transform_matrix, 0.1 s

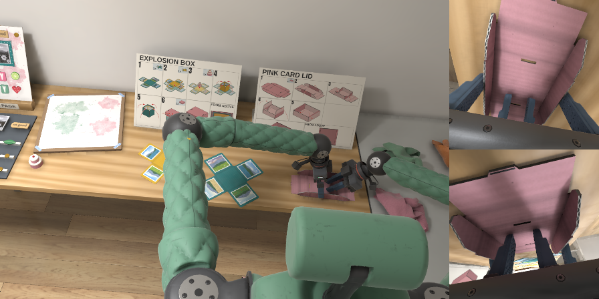R 743 -217 18, 3 67 -75, -100 4 0, 28. L 745 -178 28, -1 -25 -97, 100 -4 1, 110. Base. Camera -249 225 1314, 66 -2 -75, 4 -100 6
right matrix: -0.025 -0.999 0.027 0.743 -0.745 0.037 0.666 -0.217 -0.667 -0.003 -0.745 0.018; gripper: 0.028
left matrix: 0.042 0.999 -0.005 0.745 0.967 -0.042 -0.252 -0.178 -0.252 0.005 -0.968 0.028; gripper: 0.110
base: 0.000 0.000 0.000

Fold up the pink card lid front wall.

right matrix: -0.024 -0.999 0.023 0.741 -0.754 0.033 0.657 -0.215 -0.657 -0.001 -0.754 0.003; gripper: 0.030
left matrix: 0.038 0.999 -0.017 0.743 0.892 -0.041 -0.451 -0.175 -0.451 0.002 -0.892 0.020
